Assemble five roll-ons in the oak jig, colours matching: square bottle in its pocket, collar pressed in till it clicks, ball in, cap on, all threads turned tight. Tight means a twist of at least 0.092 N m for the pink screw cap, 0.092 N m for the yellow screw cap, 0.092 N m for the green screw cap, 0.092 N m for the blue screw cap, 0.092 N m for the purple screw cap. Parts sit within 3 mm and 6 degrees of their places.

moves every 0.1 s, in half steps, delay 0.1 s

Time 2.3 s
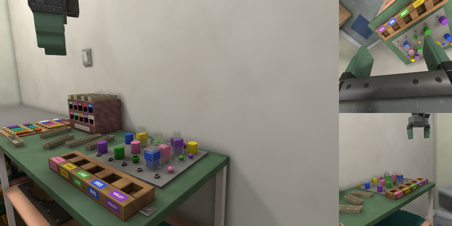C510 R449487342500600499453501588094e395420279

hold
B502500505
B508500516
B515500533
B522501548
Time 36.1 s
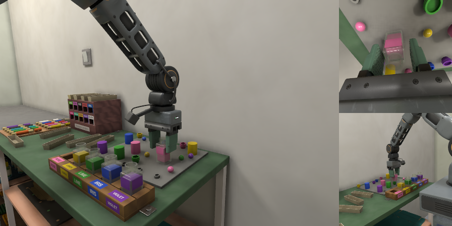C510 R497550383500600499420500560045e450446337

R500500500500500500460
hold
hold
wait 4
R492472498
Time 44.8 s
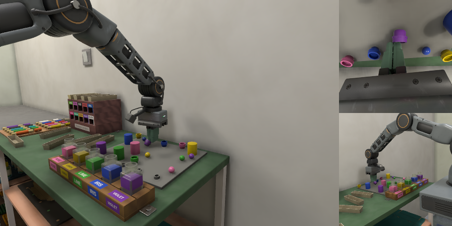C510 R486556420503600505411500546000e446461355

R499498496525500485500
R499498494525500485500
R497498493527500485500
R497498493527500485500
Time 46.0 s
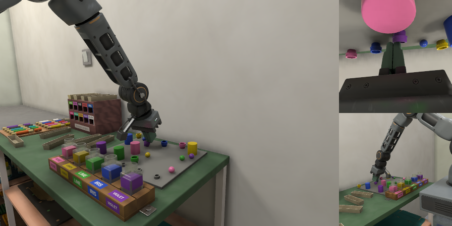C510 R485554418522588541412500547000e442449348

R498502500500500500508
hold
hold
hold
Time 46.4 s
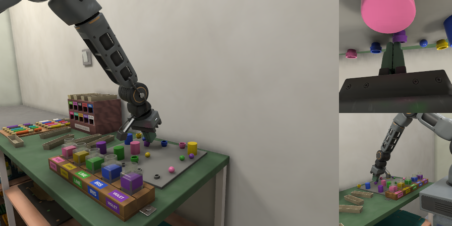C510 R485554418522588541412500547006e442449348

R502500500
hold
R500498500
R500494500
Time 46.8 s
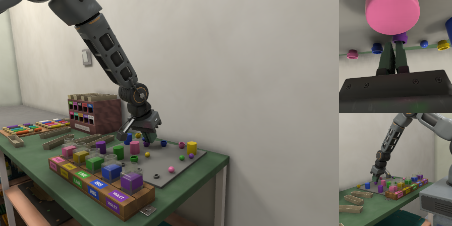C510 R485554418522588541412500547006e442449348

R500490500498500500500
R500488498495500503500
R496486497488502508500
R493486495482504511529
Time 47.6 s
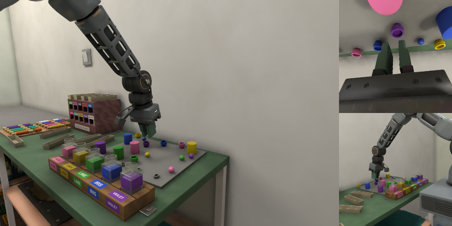C510 R482549416511597519413500550024e441449349

R485490491472508517500
R489492494479512514500
R494496497488508508500
hold
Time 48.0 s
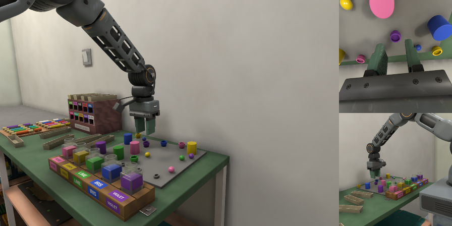C510 R480546415501600500417501556035e442453352

hold
R502518502
R504536503
R504548503500500502500
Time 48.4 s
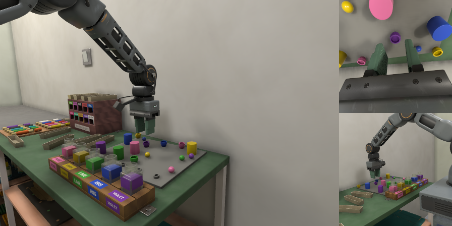C510 R480549415500600500417501556035e443455353

R502546500
R500532500
R500516500
hold
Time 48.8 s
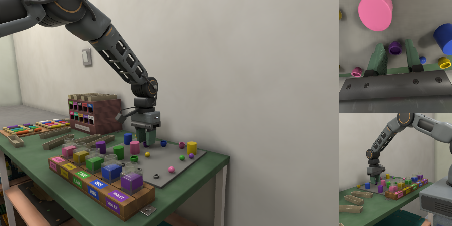C510 R480557415499600499417500556035e444459355

hold
R500500500500500500465
hold
hold
hold
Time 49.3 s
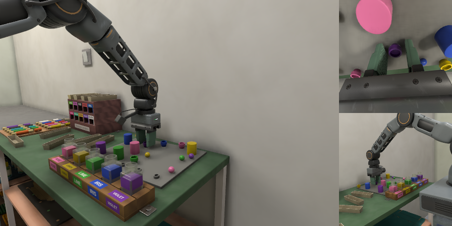C510 R480558415499600499417500556029e444460355

hold
hold
hold
hold
R502470492
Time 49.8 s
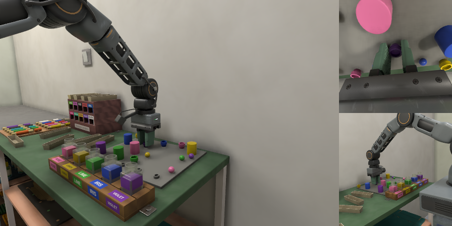C510 R480558415499600499417500556022e444460355

R502444478
R501444443
R501460411500502500500
R502470396
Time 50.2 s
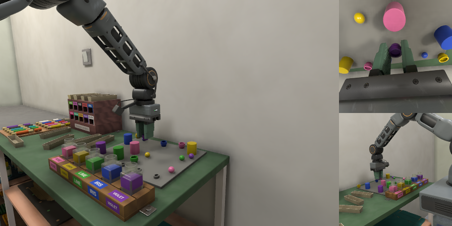C510 R481547403500600500417500556022e442447346

R503474393
R503478393498502500500
R503480391
R505480393498502500500
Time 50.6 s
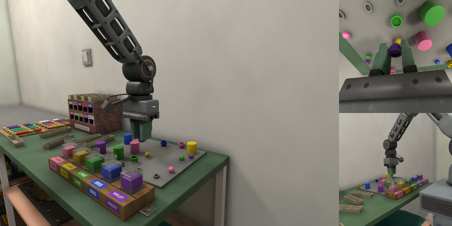C510 R481542380500600500418500557022e440435332

R505478393
R503478391500502502500
R503480393500504502500
R502484394
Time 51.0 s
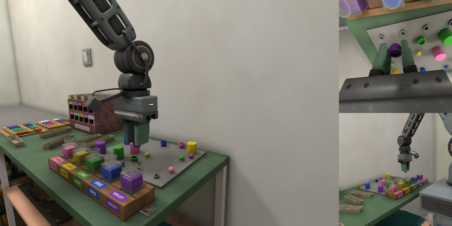C510 R482537356499600501419499559022e435427318

R503488401
R502498425
R503508452
R502508478
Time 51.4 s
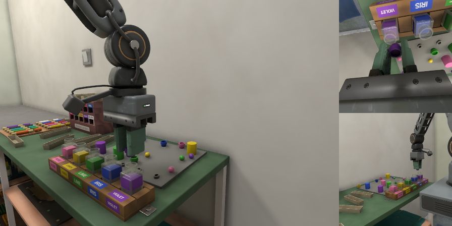C510 R483536340499600500419499559022e432425311

hold
hold
hold
R502508500
R502514498
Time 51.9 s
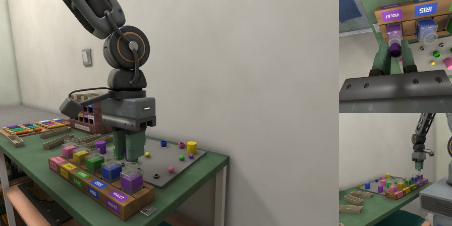C510 R483537339499600500419499559022e433425311

R502516498500500498500
R500514500
R500514500
R500512500
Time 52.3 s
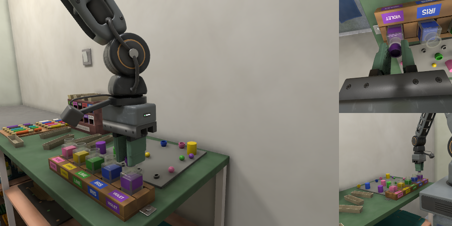C510 R483540339500600500419500559022e435426312

R500512500
R500514500
hold
hold
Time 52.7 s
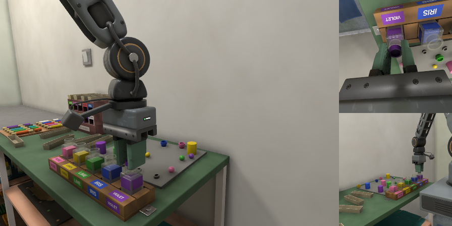C510 R483541339500600500419500559022e436426312

R498520500
R498526500
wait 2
R500530500
R500532500
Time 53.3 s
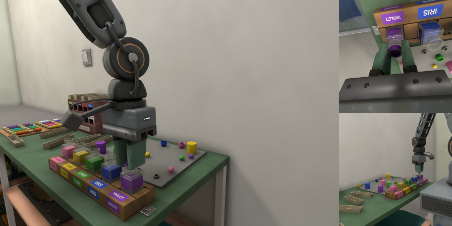C510 R483541339500600500419500559022e436426312

R500532500
hold
hold
R500516500498500500512
R500504500
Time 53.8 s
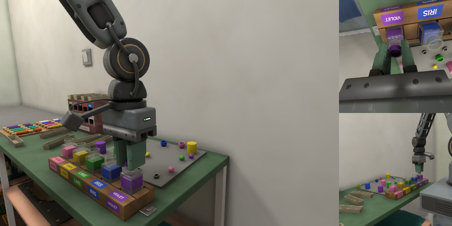C510 R483541339500600500419500559022e436426312

R500500500
hold
hold
hold
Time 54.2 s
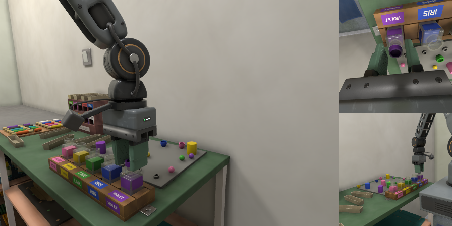C510 R483541339500600499419501559034e436426312

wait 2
R500474502
R502452511
R508460544502502500500
R515484580
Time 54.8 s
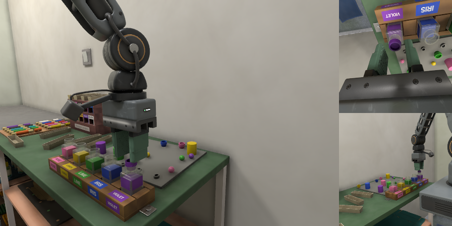C510 R483535341501600500420501559034e432425311

R520502598
R518510597
R518512597
R517514599500502500500
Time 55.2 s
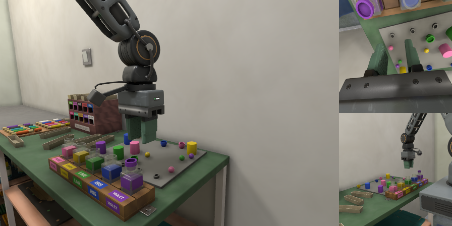C510 R487535364500600500420500560034e438430323

R517516599
R518516597
R520516598
R520516598
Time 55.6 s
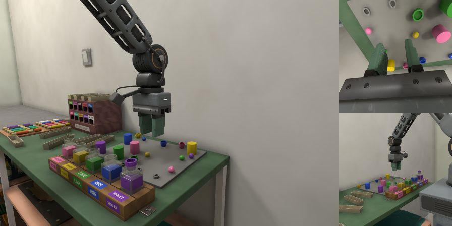C510 R491538383500600499420501560034e444440335

R518518597502502500500
R518518595
R519520591
R516520585
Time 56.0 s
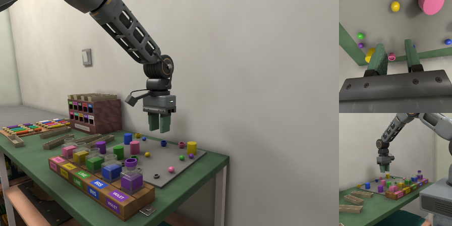C510 R494542404500600499421500561034e449454348

R512522562
R507520538
R505512517
hold
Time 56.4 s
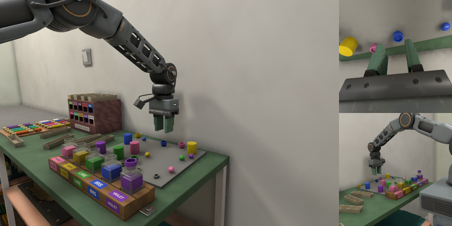C510 R496546416500600499421500561034e450464354

hold
hold
hold
R496518499
R494536499
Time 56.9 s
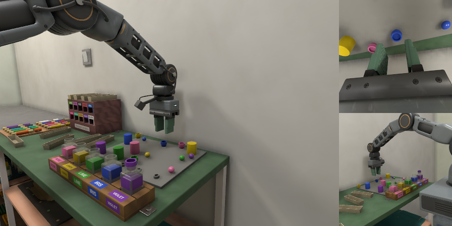C510 R497547417500600500421500561034e451464354

R496548501
R500546502
R500532500
R500516498
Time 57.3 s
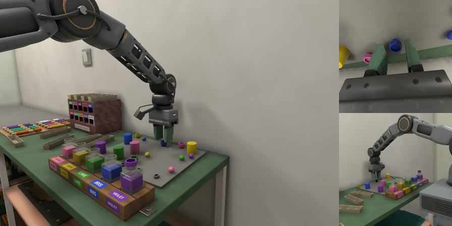C510 R496557417500600500421500561034e452468355

hold
hold
R500500500500500500466
hold
hold
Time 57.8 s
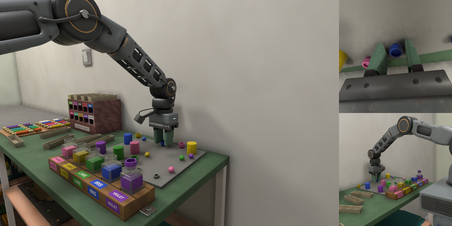C510 R496558416500600500421500561034e452469356

hold
hold
hold
hold
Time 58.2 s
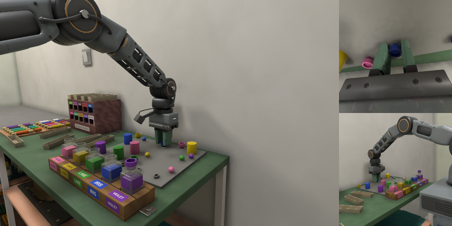C510 R496558416500600500421500561022e452469356

hold
R497474493
R492448480
R479446449
R468460422
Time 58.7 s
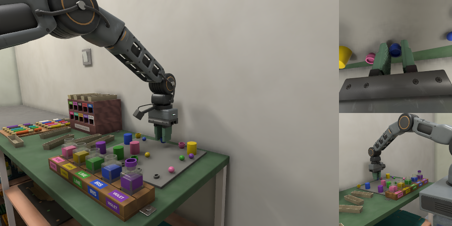C510 R494551413500600500421500561022e449459351

R465466408500502502500
R464472403498504502500
R462476403498504500500
R462476403
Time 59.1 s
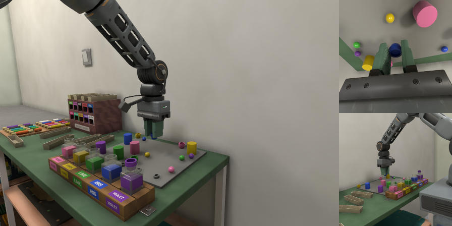C510 R487544393500600500422500563022e443441339

R462478405500504502500
R462480403
R462480403498504500500
R464480403
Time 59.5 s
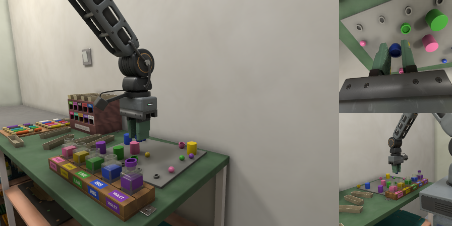C510 R479539372500600500424499564022e435430325

R463482405
R466488412500502502500
R474498434
R483506460
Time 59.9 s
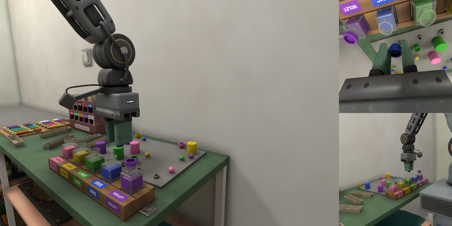C510 R471535353500600501425499566022e427424313

R494506480498500500500
hold
hold
hold
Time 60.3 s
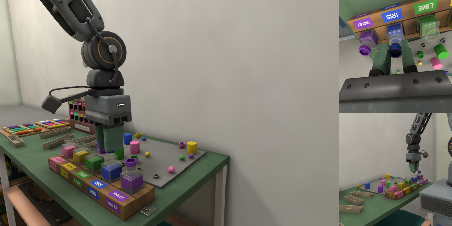C510 R470536349500600500425500566022e426423312

R500508502
R500514502
R500518500
R500516500
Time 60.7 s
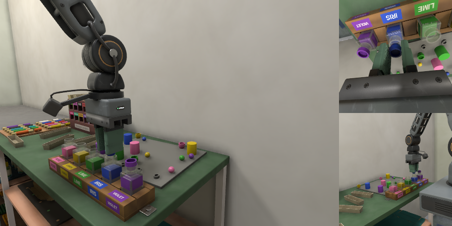C510 R470539349500600500425500566022e428424314

R500514500
R500512500
R500512500
R500516500
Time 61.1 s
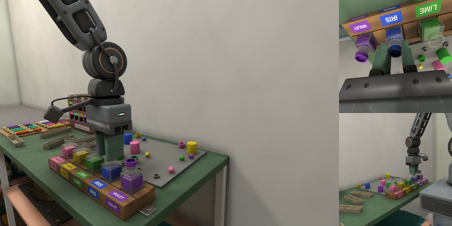C510 R470541349500600500425500566022e430425315

R500524500
R500532500
R500534498
hold
